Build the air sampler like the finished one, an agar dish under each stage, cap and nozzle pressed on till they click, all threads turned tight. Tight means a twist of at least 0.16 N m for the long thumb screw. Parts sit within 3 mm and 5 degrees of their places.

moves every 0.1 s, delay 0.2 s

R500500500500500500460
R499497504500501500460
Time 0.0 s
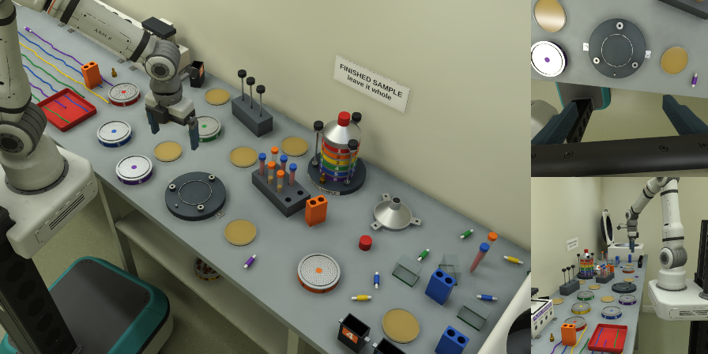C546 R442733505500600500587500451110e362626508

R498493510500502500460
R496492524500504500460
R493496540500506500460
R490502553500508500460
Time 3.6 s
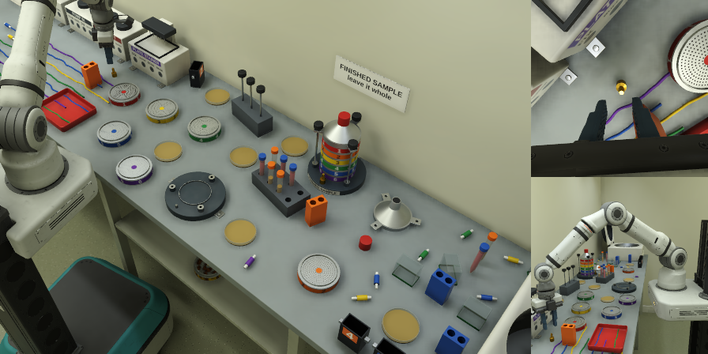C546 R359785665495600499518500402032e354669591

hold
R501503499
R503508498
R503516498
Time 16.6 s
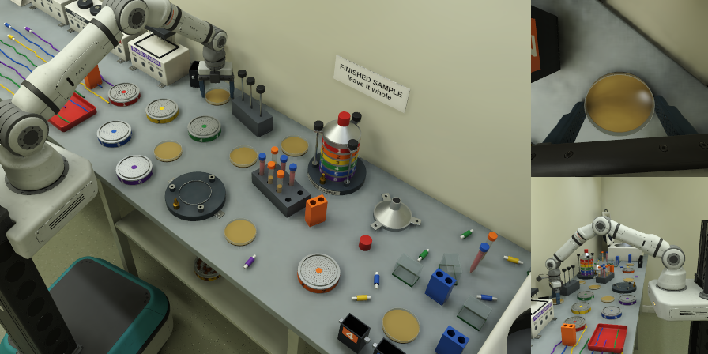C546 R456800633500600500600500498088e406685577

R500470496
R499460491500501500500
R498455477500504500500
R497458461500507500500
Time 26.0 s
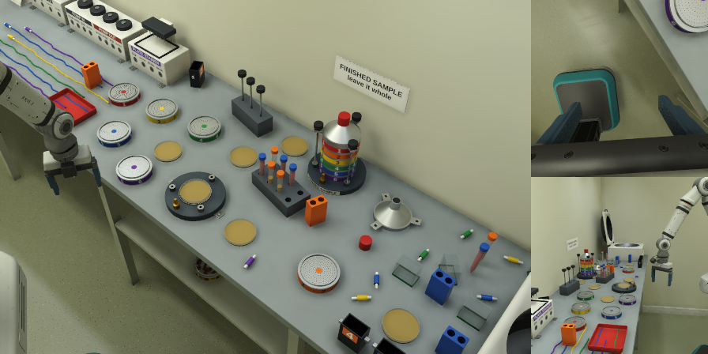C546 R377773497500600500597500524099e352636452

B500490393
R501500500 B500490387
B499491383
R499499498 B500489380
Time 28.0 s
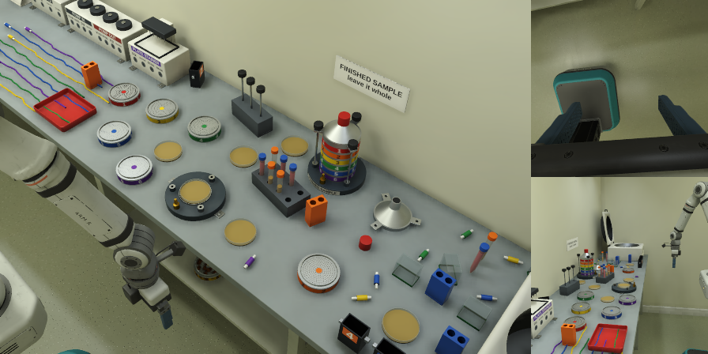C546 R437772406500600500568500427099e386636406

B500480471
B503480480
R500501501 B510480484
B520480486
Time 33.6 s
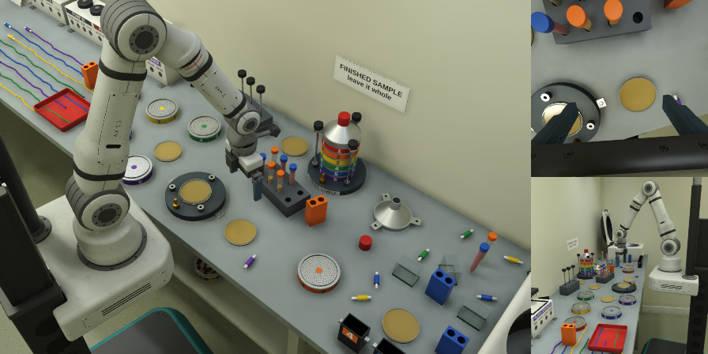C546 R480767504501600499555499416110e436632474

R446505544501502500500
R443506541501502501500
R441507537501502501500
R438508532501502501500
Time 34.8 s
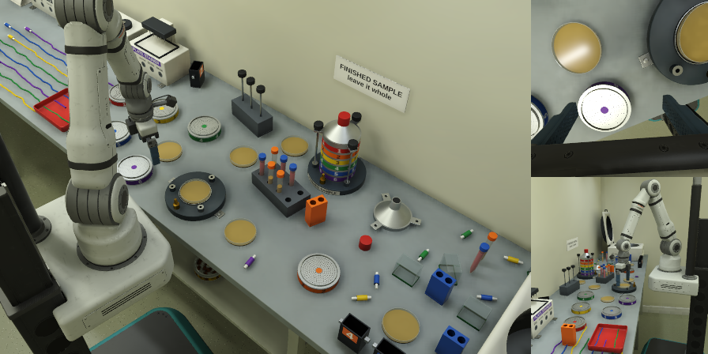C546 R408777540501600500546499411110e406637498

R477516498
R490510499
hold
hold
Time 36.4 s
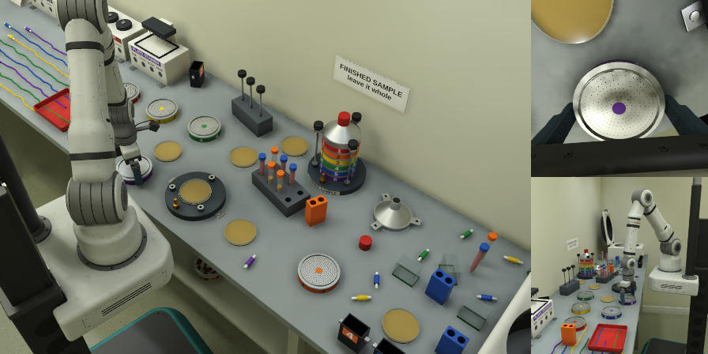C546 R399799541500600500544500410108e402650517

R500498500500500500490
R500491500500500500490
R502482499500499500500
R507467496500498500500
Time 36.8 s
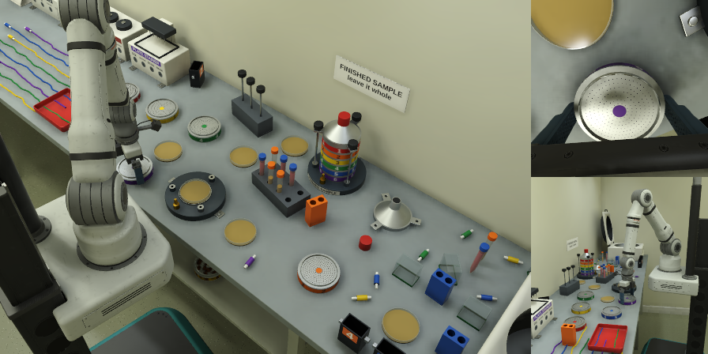C546 R400798541500600500544500410107e402649516

R515456493500496500500
R528453487501494500500
R542458480500491500500
R553470475500488499500
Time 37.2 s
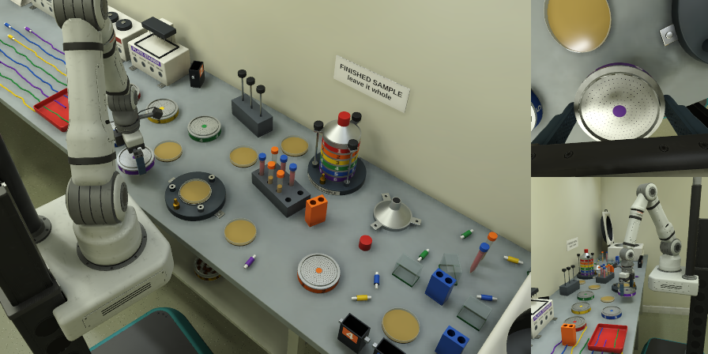C546 R406782539499600500549500413107e406638501

R559482472500487499500
R562497470499486499500
R562507471499486499500
R556518474499487499500
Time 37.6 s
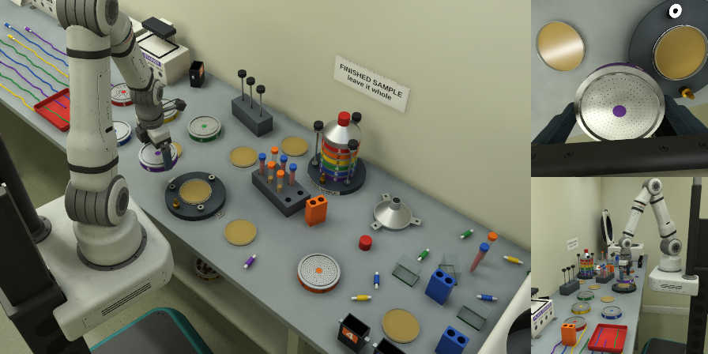C546 R428774528499600500564501423107e417632487

R546524479500490499500
R530526486500493499500
R516522492
R506513497
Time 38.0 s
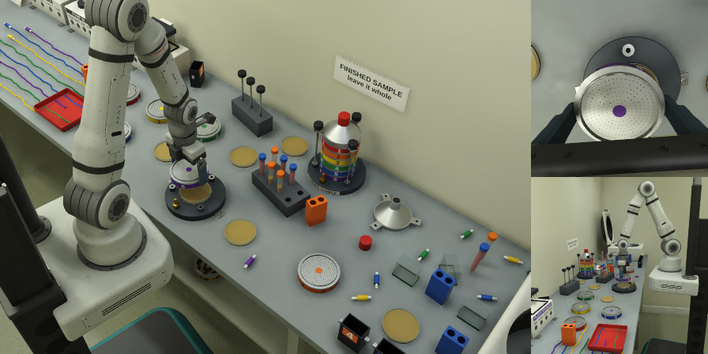C546 R447782519499600500574501433107e430636490

R502505499
R500501500500499500500
hold
R500499500
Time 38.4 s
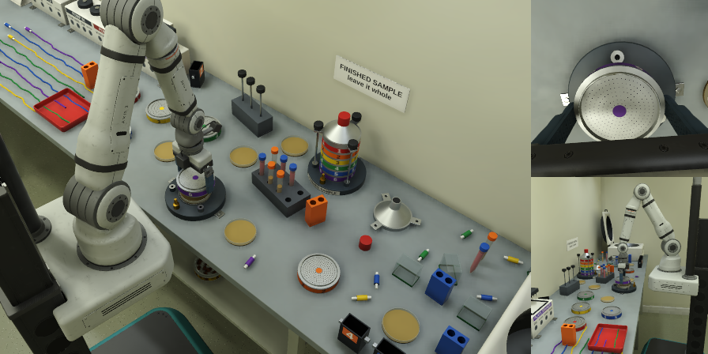C546 R448786518500600500575500434107e433638493

R500499499
R498502496
R497506493
R497511493
R499514497
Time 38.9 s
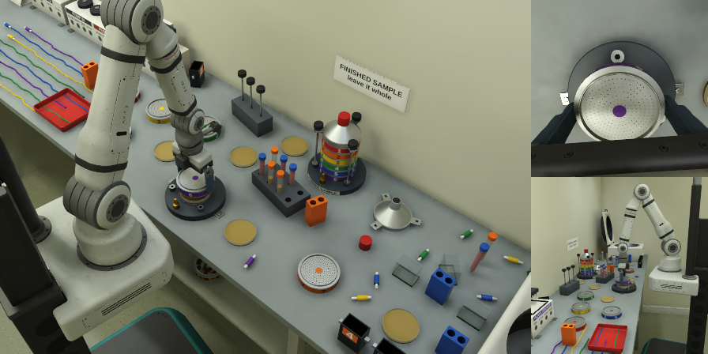C546 R448786517500600500576500435107e434639494

R499513499
R500510500
R500507500
R500506500
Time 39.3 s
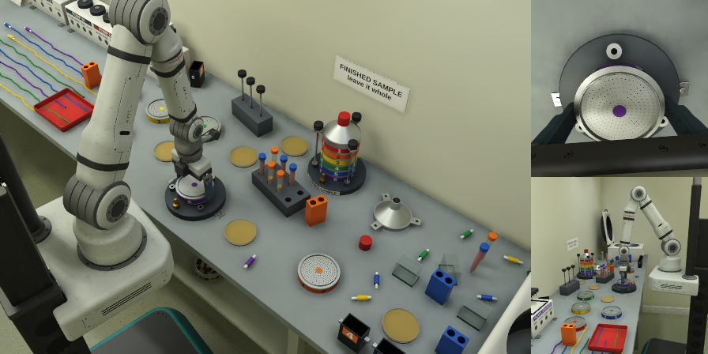C546 R447792516500600500576500435107e437642499

hold
R500501500
hold
hold
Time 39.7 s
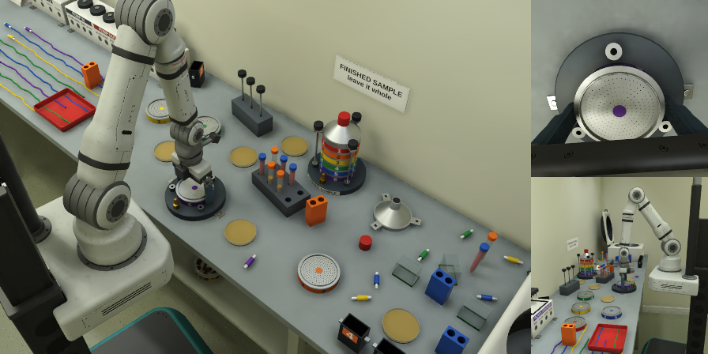C546 R447794516500600500576500435107e438644500

hold
hold
R500501500
hold
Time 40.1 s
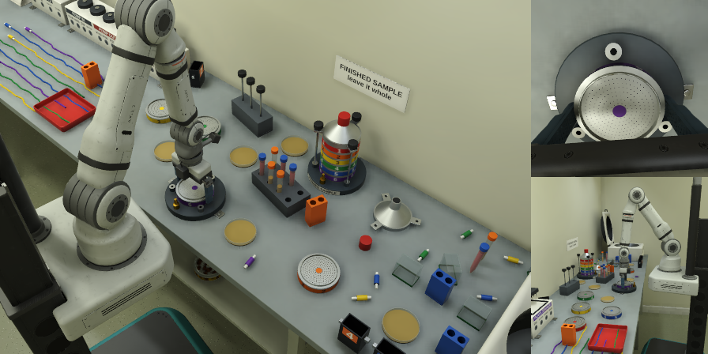C546 R447794516500600500576500435107e438644500

hold
R500502500500500500510
hold
R500498500
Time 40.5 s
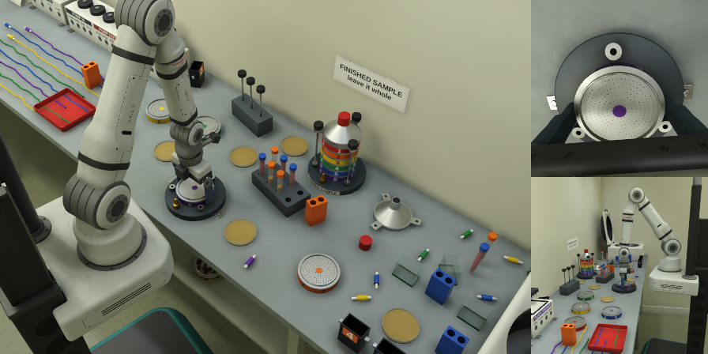C546 R447794516500600500576500435107e438644500

R500490500
R500482499
R501478498
R509475492
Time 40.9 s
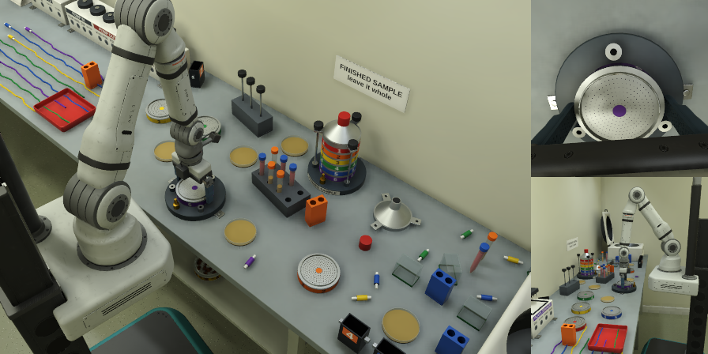C546 R447792516500600500576500435110e436641497

R519473481
R531474470500500500494
R540480461
R545488457
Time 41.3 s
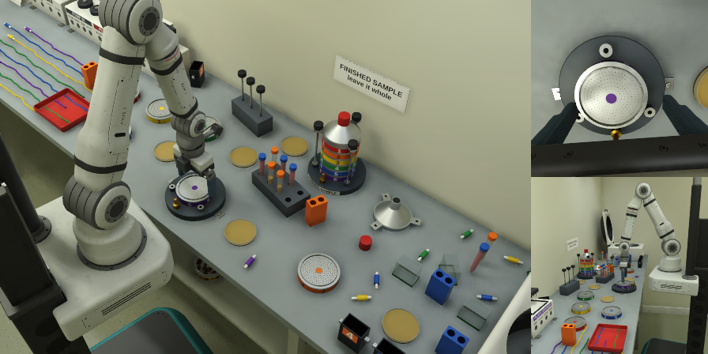C546 R453781511500600500576500435110e434634483

R547495455
R545504457
R540513462
R530519472499499499500
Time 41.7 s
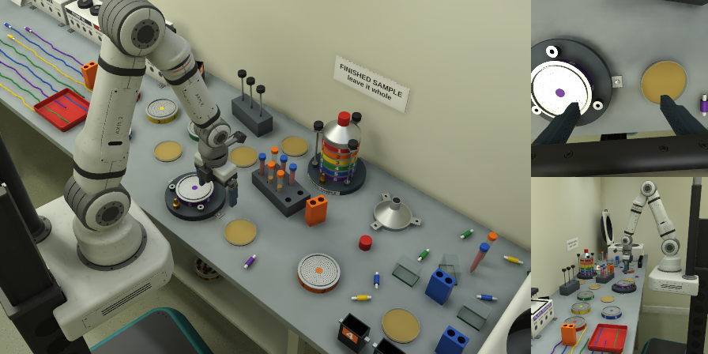C546 R470777494499600501576501435104e441633472

R518520484
R508515493
R502508498
hold
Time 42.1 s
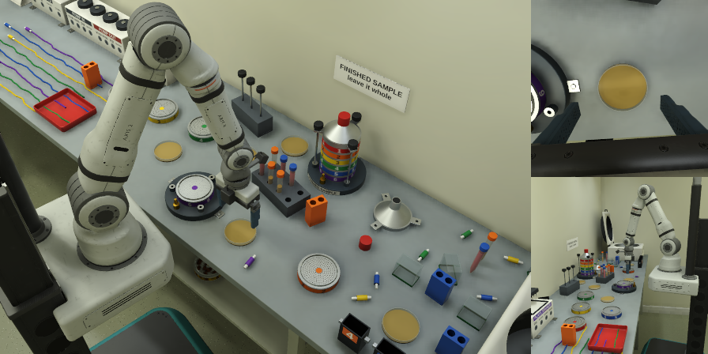C546 R481784484500600500576501435104e452638471

hold
hold
hold
hold
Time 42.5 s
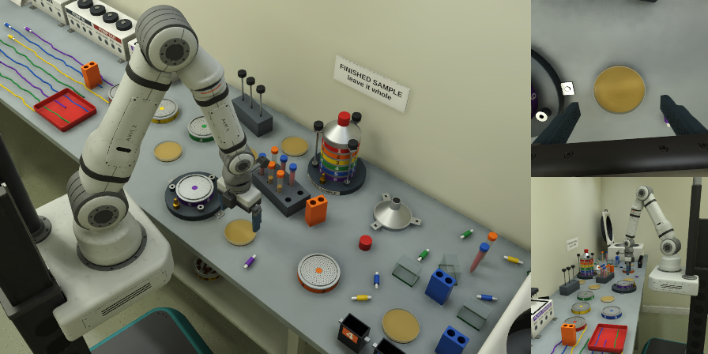C546 R481785484500600500576500435104e453638471

R500499500
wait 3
R500506500
R500513499
R500521499
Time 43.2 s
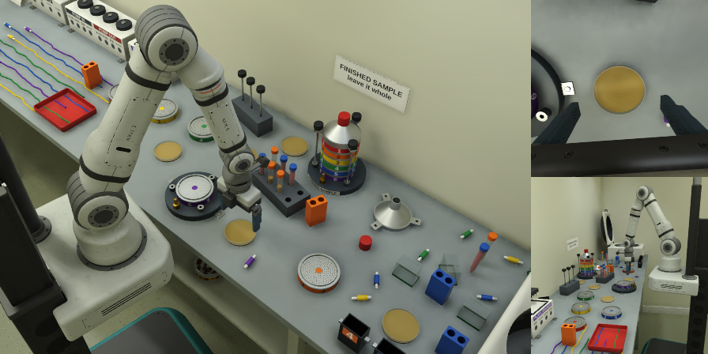C546 R481786484500600500576500435104e453639471

R499524499
R499522500
R499517500
R500513500
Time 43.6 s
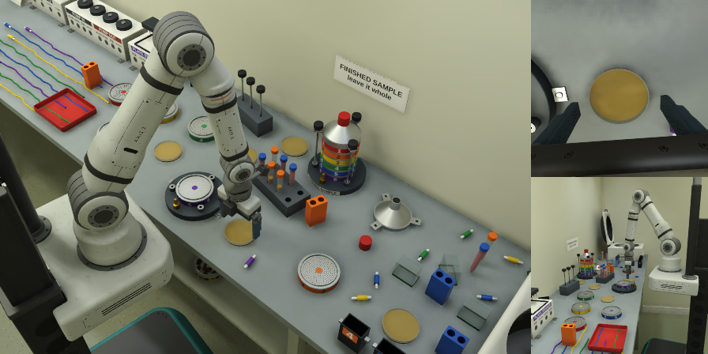C546 R481794484500600500576500435104e462645475

R500510500500500500481
R500506500
R500502500
hold
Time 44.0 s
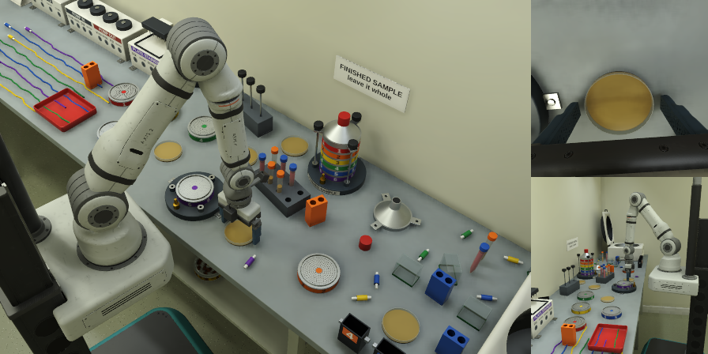C546 R481799484500600500576500435096e466648477

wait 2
R500499500
R500493500
R499484500
R497471502
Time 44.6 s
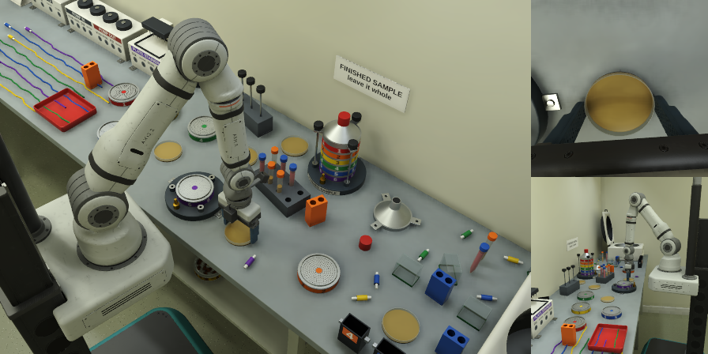C546 R481799484500600500576500435088e465648477

R494462506
R485458517
R474459528
R465466537
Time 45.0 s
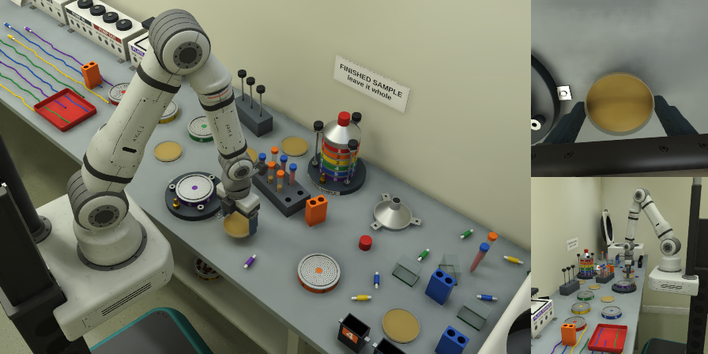C546 R479786486500600500576500435088e451637473

R460475541
R457486545
R457494546
R461504542
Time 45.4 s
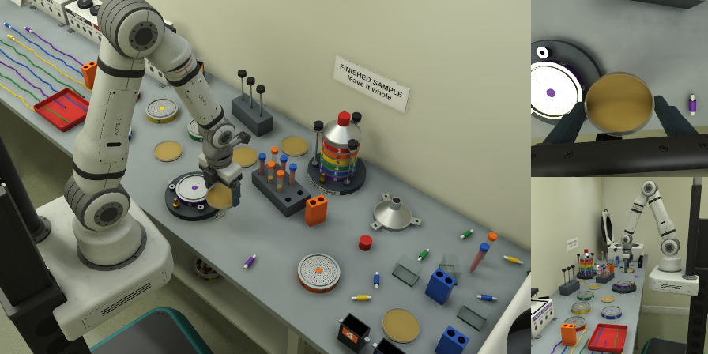C546 R465774500501600499576499435088e432631475

R468512535
R479518523
R489518512
R496512504
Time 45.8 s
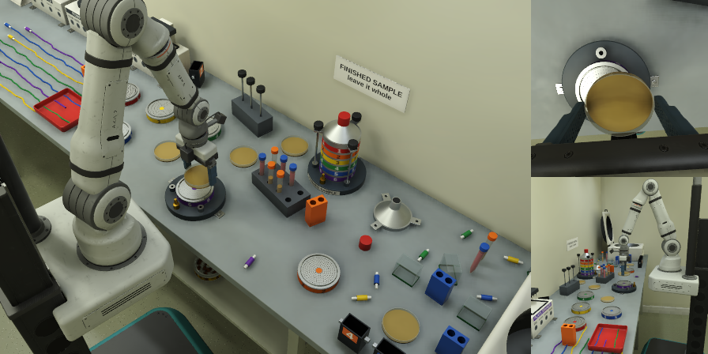C546 R451776516501600499576499435088e429633484

hold
hold
hold
R498504497
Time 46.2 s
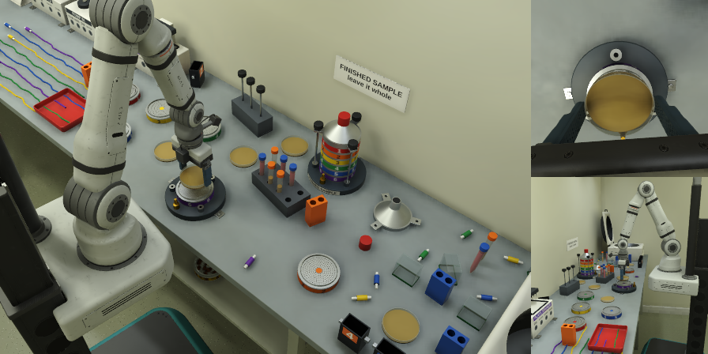C546 R449780518500600500576500435088e430635488

R496508495
R496513495
R498515498
R500513500
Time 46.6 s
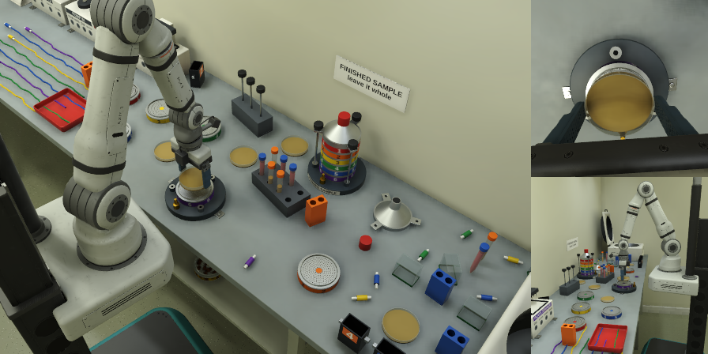C546 R448781517500600500576500435088e431635489

R500509500
R500507500
R500507500
hold
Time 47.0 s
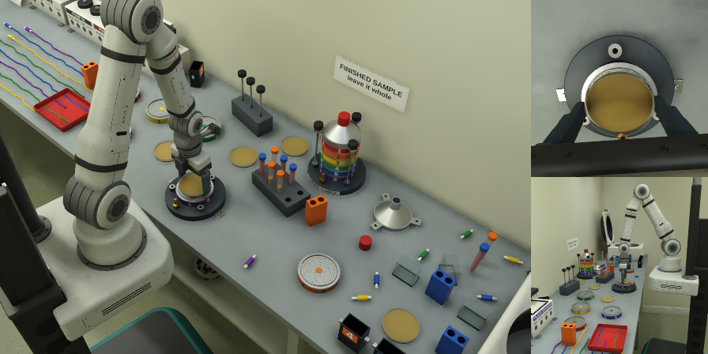C546 R447787516500600500576500435088e434639494

hold
hold
R500500500500501500511
hold
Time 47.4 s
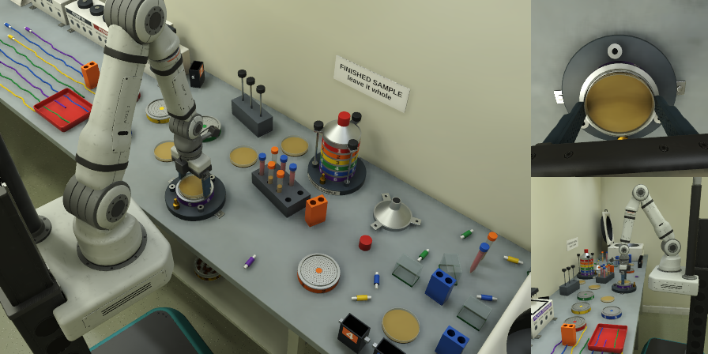C546 R448788516500600500576500435088e435640495

hold
hold
R500496500
R500489500
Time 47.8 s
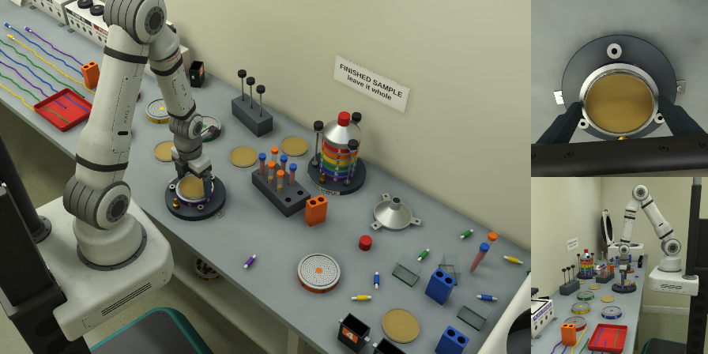C546 R448788516500600500576500435099e435640495

R496483502
R490481507500501500500
R479482516500503500500
R468483527500505500500
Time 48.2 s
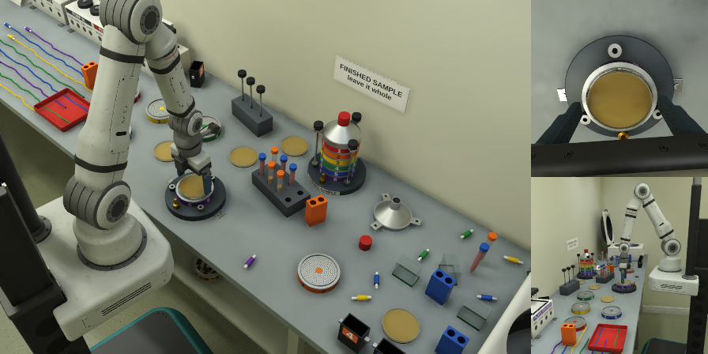C546 R447784517500600500576500434099e430636490

R457484536500507500511
R450487541500508501500
R447491544501509501500
R446494544501509501500
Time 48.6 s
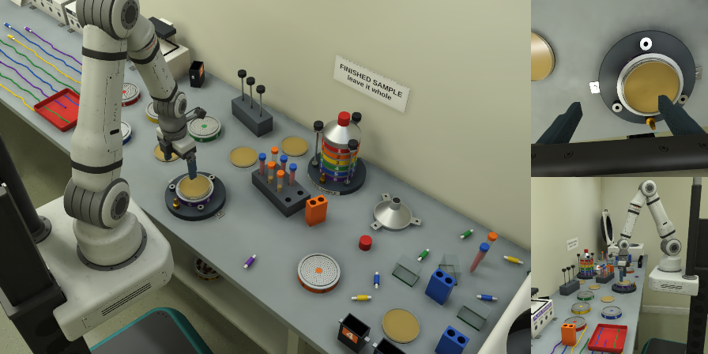C546 R433777528501600500570499429099e419634491

R445496545500509501500
R445498545500509501500
R446500545500509501500
R446502544500508501500
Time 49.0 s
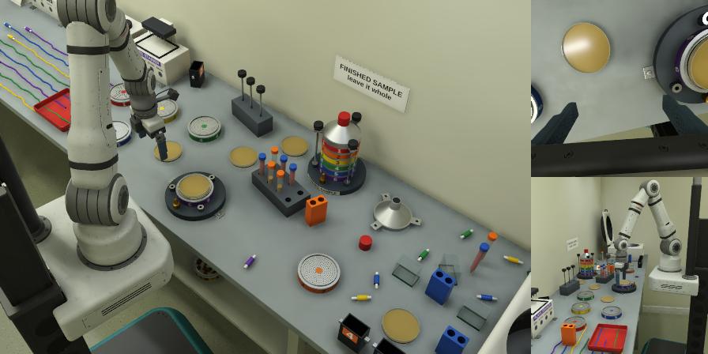C546 R411775546501600500561499420110e407637499

R446504544501508501500
R446507545501509501500
R449511543500509501500
R453515539500508501500
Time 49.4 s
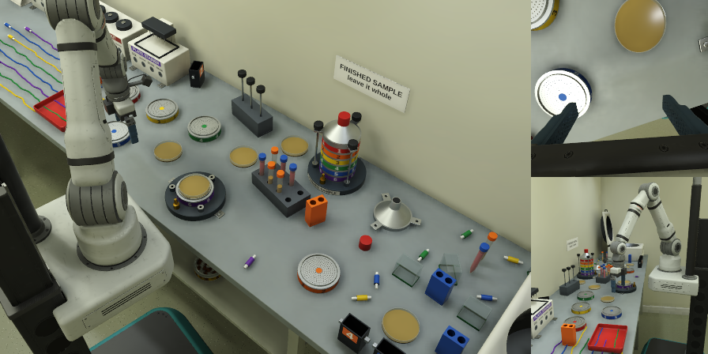C546 R389775564501600500551500414110e397644509

R464517530500506501500
R477518519
R489514510501502500500
R496508504501501500500
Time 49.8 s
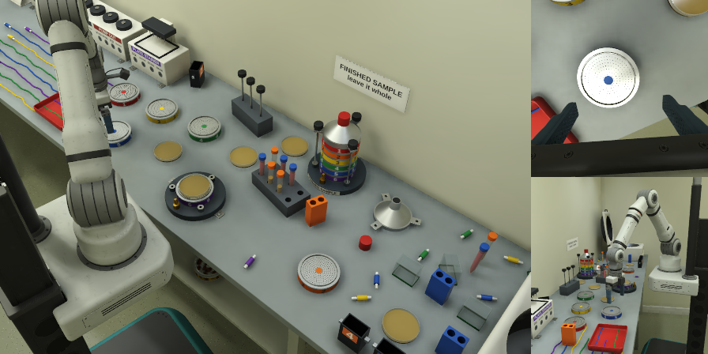C546 R372781578500600499542499409110e388654519

hold
hold
hold
R502507499
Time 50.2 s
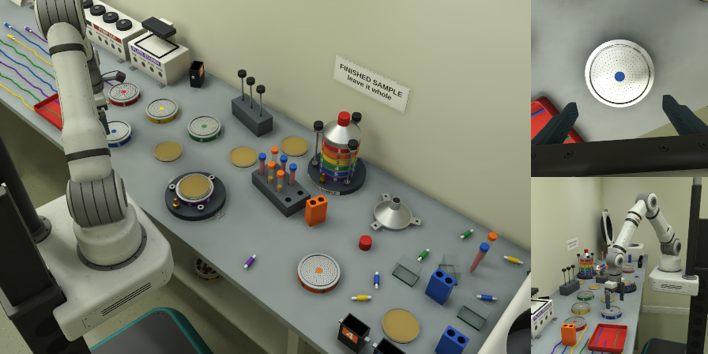C546 R370784580500600500541500409110e387656520

R504516499
R505527500
R504532501
R507528502
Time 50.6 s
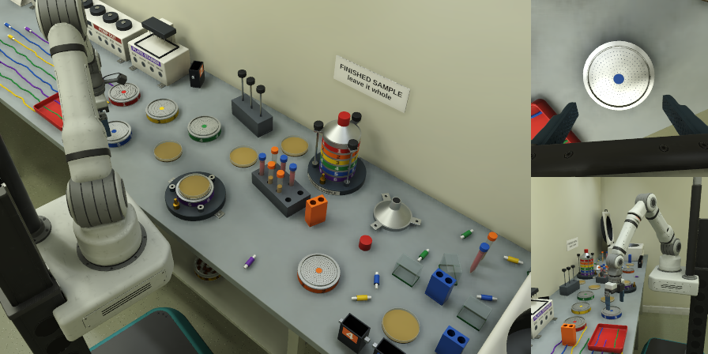C546 R371788580500600500541500409110e387659523

R510519504
R512509505
R511503505500500500460
R507500503500500500460
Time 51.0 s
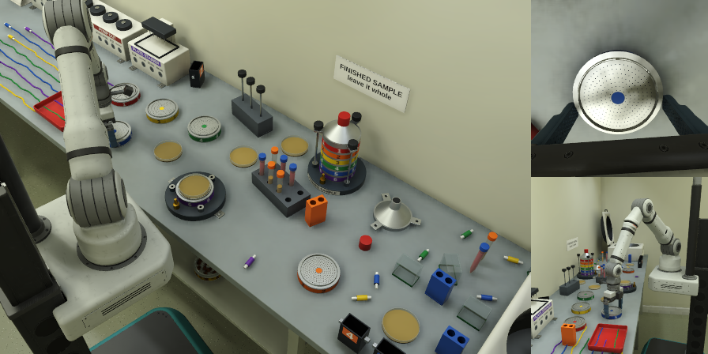C546 R374798580500600500541500409110e387664527

R503500501500500500460
R500500500500500500490
R500498500500500500490
R500491500500500500490
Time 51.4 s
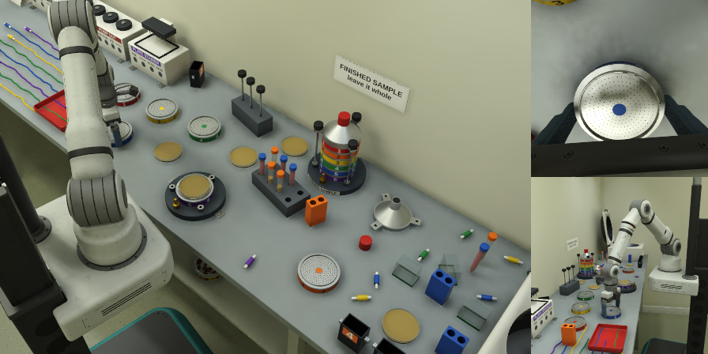C546 R377799582500600500541500409107e389665528

R502481499
R506467494500499500500
R512456489500498500500
R523451479500496500500
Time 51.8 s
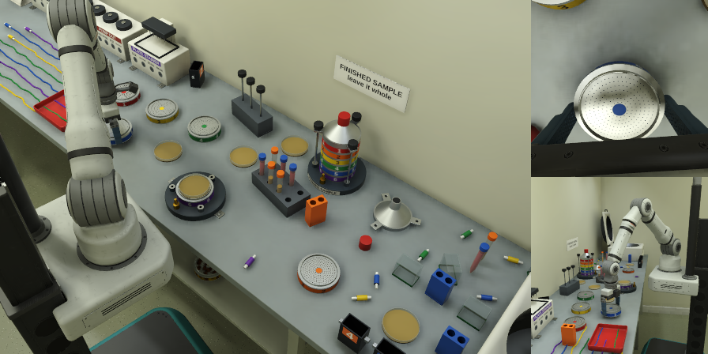C546 R378792581500600500541500409107e390660525

R533452470500494500500
R541460463500493500500
R546470459500492500500
R549480456500491499500
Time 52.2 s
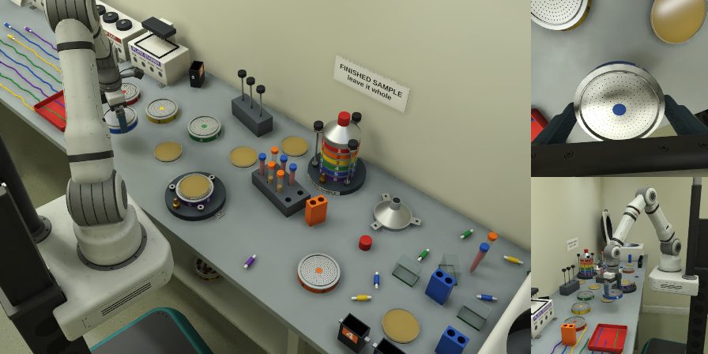C546 R390774570500600500548501412107e399644509

R551486454499491499500
R552491453499491499500
R553496454500491500500
R553501454500491499500
